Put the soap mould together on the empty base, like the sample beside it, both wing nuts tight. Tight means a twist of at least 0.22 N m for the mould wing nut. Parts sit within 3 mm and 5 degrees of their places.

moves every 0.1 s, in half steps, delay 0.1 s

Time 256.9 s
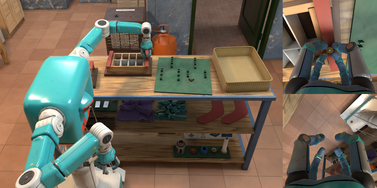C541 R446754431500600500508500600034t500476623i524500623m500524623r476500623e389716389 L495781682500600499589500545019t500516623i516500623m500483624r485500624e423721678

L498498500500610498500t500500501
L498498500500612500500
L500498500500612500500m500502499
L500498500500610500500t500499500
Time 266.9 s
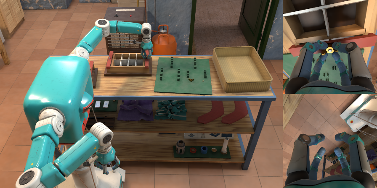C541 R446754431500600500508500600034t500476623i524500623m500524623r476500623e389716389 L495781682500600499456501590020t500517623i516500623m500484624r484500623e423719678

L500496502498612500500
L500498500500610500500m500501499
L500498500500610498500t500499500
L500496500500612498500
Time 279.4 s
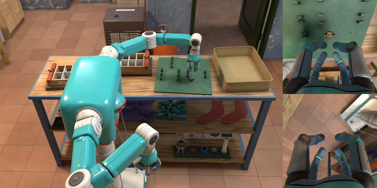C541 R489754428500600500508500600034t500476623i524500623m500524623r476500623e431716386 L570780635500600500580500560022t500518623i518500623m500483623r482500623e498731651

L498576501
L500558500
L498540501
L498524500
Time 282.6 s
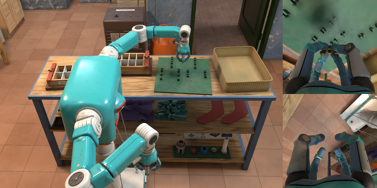C541 R488754428500600500508500600034t500476623i524500623m500524623r476500623e431716386 L554774655500600500502500600011t500512622i514500623m500488622r489500622e482725666

L461496550500432500500m502515492
L461498550500432500500m502515492
L459498552500432500500m502515492
L459496550500432500500m502515492
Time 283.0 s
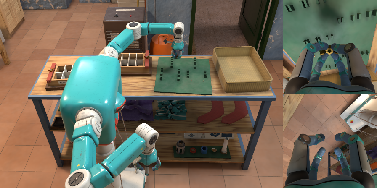C541 R488754428500600500508500600034t500476623i524500623m500524623r476500623e431716386 L546773666500600500452500588011t500512622i514500623m500488622r489500622e473723672

L464496547500436500500m502515492
L473496537500450500500m502515492
L479498526500466500500m502515492
L489498512500484500500m502515492
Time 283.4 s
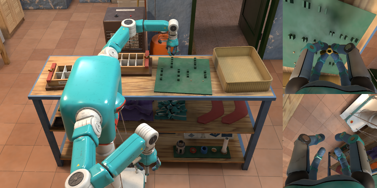C541 R488754428500600500508500600034t500476623i524500623m500524623r476500623e431716386 L539773676500600500418500557011t500512622i514500623m500488622r489500622e466719675

Lm502515492
Lm502515492
Lm502515492
Lm503515492
Lm503515492 B495500500
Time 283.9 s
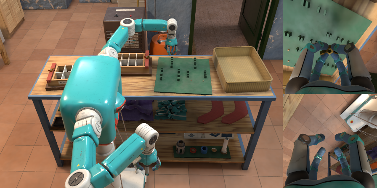C541 R488754428500600500508500600034t500476623i524500623m500524623r476500623e431716386 L537773678500600500414500551011t500512622i514500623m500488622r489500622e465719676

Lm503515492 B487500500
Lm503515492 B478500500
Li483500490m503515492 B469500500
Lm503514492 B461500500
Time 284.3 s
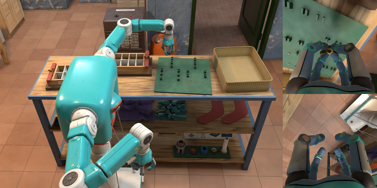C541 R479754428500600500508500600034t500476623i524500623m500524623r476500623e422716387 L528774678500600500414500551011t500512622i514500623m500488622r489500622e455719676

Lm503514492r512500493 B454500501
Lm503515492 B447500501
Lm503515492 B441500501
Lm503515492 B437500501
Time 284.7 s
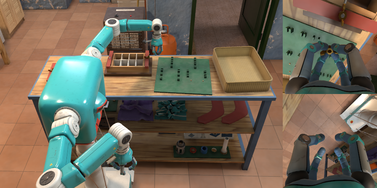C541 R457754430500600500508500600034t500476623i524500623m500524623r476500623e399716388 L506774680500600500414500551011t500512622i513500622m500488622r488500622e433719678

Lm503515492r513500493 B433500501
Li484500491m503515492 B431500501
Lm503515492 B431500501
Lt501490494m503515492 B432500502
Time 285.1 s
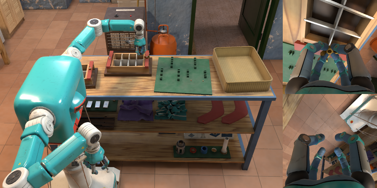C541 R431754432500600500508500600034t500476623i524500623m500524623r476500623e377716390 L480773682500600500414500551011t500512622i513500622m500488622r488500622e411719679

Lt501490494m503515492 B434500502
Lm503515492 B437500502
Lt501490495m503515492 B442500501
Lt501490495m503515492 B448500501
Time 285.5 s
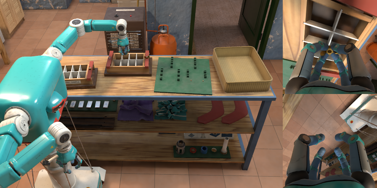C541 R403754434500600500508500600034t500476623i524500623m500524623r476500623e349716392 L451773684500600500414500551011t500512622i513500622m500488622r488500622e382719682

Lt501490495m503515492 B455500501
Lm503515492 B462500501
Lm503515492 B470500501
Lm503515492 B480500501
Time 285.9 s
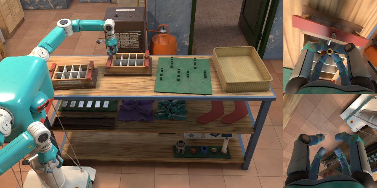C541 R384754435500600500508500600034t500476623i524500623m500524623r476500623e329716393 L433773685500600500414500551011t500512622i513500622m500488622r488500622e362719683

Lm503515492 B489500501
Lm503515492
Lm503515492
Lm503515492
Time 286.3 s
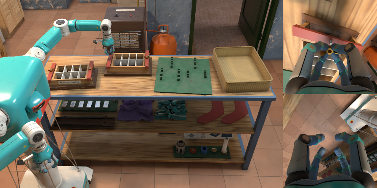C541 R381754436500600500508500600034t500476623i524500623m500524623r476500623e323716394 L428773686500600500414500551011t500512622i513500622m500488622r488500622e356719683

Lm503515492
Li484500492m503515492
Lm503515492
Lm503515492
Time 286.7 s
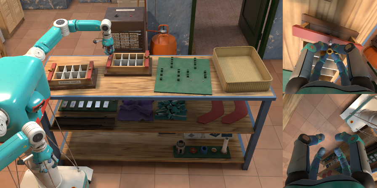C541 R381754436500600500508500600034t500476623i524500623m500524623r476500623e323716394 L428773686500600500414500551011t500512622i513500622m500488622r488500622e356719683

Lt501490494i484500491m503515492
Lt501490494m503515492
Lt501490494m503515492
L500502502500496500500t501490495m503515492
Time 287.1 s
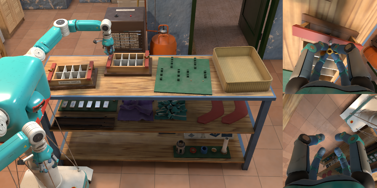C541 R381754436500600500508500600034t500476623i524500623m500524623r476500623e324716394 L428773686500600500414500551011t500512622i513500622m500488622r488500622e356719683

L499508504500490500500t501490495m503515492
L501514504500490500500t501490495m503515492
L501518502499492498500t501490495m503515492
L500514502499494498500m503515492
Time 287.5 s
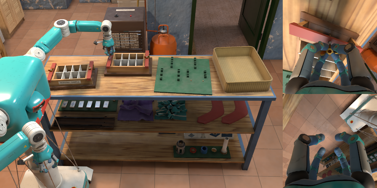C541 R381754436500600500508500600034t500476623i524500623m500524623r476500623e324716394 L429776687500600500411500546011t500512622i513500622m500488622r488500622e356720683

Lt501490494m503515492
Lt501490494m503515492
Lt501490494m503515492
Lt501490495m503515492
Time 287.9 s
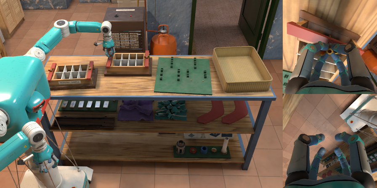C541 R381754436500600500508500600034t500476623i524500623m500524623r476500623e324716394 L429778687501600499410501544011t500512622i513500622m500488622r488500622e356720684

L500500500t501490495m503515492
L500504500t501490495m503515492
L498508500m503515492
L498508500m503515492
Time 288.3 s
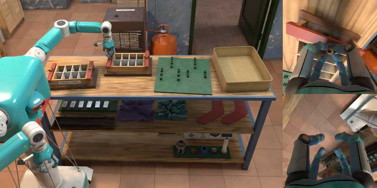C541 R381754436500600500508500600034t500476623i524500623m500524623r476500623e324716394 L429779687501600499410501544011t500512622i513500622m500488622r488500622e356721684

L498510500t501490494m503515492
L500514500t501490494m503515492
L500512500t501490494m503515492
Lm503515492
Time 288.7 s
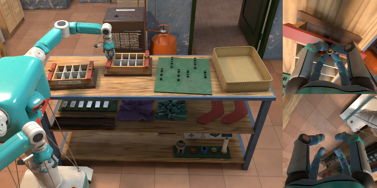C541 R381754436500600500508500600034t500476623i524500623m500524623r476500623e324716394 L429781687500600499410501544011t500513622i513500622m500488622r488500622e356722684

Lt501490495m503514492
Lt501490495m503514492
Lt501490495m503514492
L502500500500524500500m503514492
L502500500500566500500t501490494m503514492
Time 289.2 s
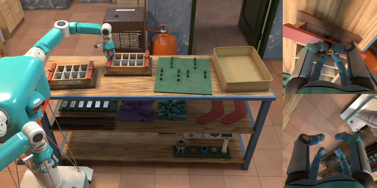C541 R381754436500600500508500600034t500476623i524500623m500524623r476500623e324716394 L429781687501600499411501546011t500513622i513500622m500488622r488500622e356722684

L502500500500596500500t501490494m503514492
L502500500500608500500t501490494m503514492
L502500499500610500500t501490495m503514493
L502500499500610500500t501490495m503514493
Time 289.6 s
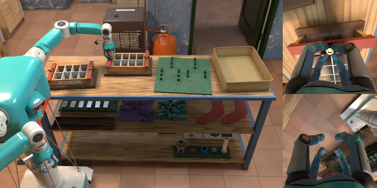C541 R381754436500600500508500600034t500476623i524500623m500524623r476500623e324716394 L429781686500600499461501592011t500513622i513500622m500488622r488500622e356722684

L502500499500610500500t501490495m503514493
L502500499500608500500m503514492
L503500497498610500500m503514492
L501500496498610500500t501490495m503514492
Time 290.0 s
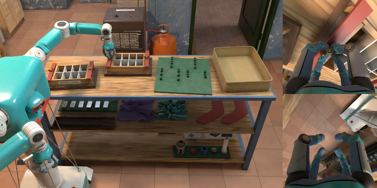C541 R380754436500600500508500600034t500476623i524500623m500524623r476500623e324716394 L429782686500600500530500595011t500513622i513500622m500488622r488500622e356722684

L501500496500610500500t501490495m503514492
L501500496500610500500m503514492
L501500496498610500500t501490495m503514492
L499500496498610500500t501490495m503514492
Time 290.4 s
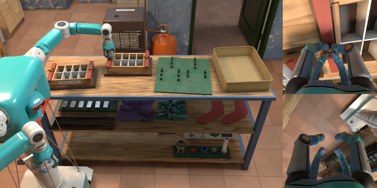C541 R381754436500600500508500600034t500476623i524500623m500524623r476500623e324716394 L428782686500600500590500544011t500512622i513500622m500488622r488500622e356723684

L499500496498610500500t501490495m503514492
L499500498500610500500m503514492
L499500498500610500500m503514492
L499500498500610502500m503514492
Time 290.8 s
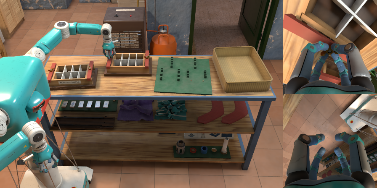C541 R381754436500600500508500600034t500476623i524500623m500524623r476500623e324716394 L428782686500600500594500466011t500512622i513500622m500488622r488500622e355723684

L499502498498610501500m503514492
L498500500498608500500t501490495m503514493
L496500499500608500500t501490495m503515492
L498500500500610500500m503515492
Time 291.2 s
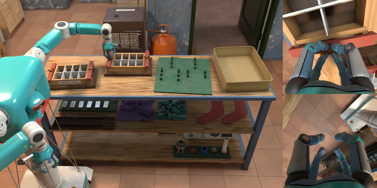C541 R381754436500600500508500600034t500476623i524500623m500524623r476500623e324716394 L428782686501600500541499409011t500512622i513500622m500488622r488500622e355723684

L498500500500608502500m503515492
L498500501500608502500m503515492
L498502501500608502500t501490494m503515492
L500502502500608500500t501490494i485500492m503515492
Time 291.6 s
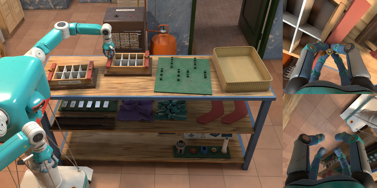C541 R381754436500600500508500600034t500476623i524500623m500524623r476500623e324716394 L428782687500600500462500408011t500512622i513500622m500488622r488500622e355724684

L500500502498584500500t501490494m503514492
L498500501500542500500t501490495m503514493
Lt501490495m503514493
Lt501490495m503514493
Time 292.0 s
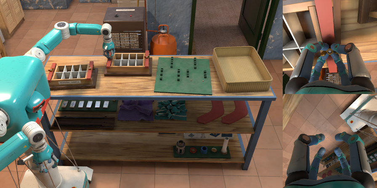C541 R381754436500600500508500600034t500476623i524500623m500524623r476500623e324716394 L428782687501600500417501445011t500512622i513500622m500488622r488500622e355724684

Lm503514492
Lt500495497i492500496m502508496r507500496
Lt500500499i499500500m500501500r501500500
L500486500500490502500t500501500i501500500m500499500r499500500
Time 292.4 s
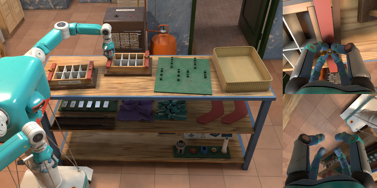C541 R381754436500600500508500600034t500476623i524500623m500524623r476500623e324716394 L428782687501600500417501445012t500513622i513500622m500488622r488500622e355724684

L500458498500474502500
L500450498500448500500
L498470500500416498500m500499500r499500500
L498492500500396500500t500501500i501500500
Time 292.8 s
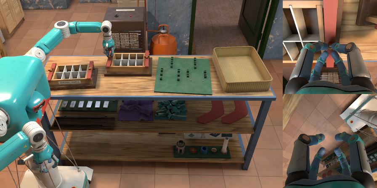C541 R381754435500600500508500600034t500476623i524500623m500524623r476500623e324716394 L429775686500600500436500423014t500514622i514500622m500487622r487500622e356721684

L500498500500390500500t500501501i502500501m500498501r498500501
L500498500500390500500t500502501
L498498500500390498500
L498498500502388500500m500499500r499500500
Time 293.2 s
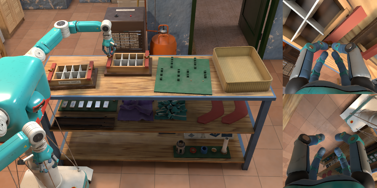C541 R381754436500600500508500600034t500476623i524500623m500524623r476500623e324716394 L429775686500600499502499400016t500515623i515500623m500485623r485500623e356721684

L498498501502388500500
L500498500500390500500
L500498500500390500500
L500498500500388500500
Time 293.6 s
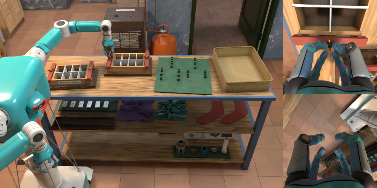C541 R381754436500600500508500600034t500476623i524500623m500524623r476500623e324716394 L429775686500600499581500442018t500516623i515500623m500484623r485500623e356721684

L498496500502388499500
L498496500502390499500
L498498500500390500500
L500498500500388500500e500490498
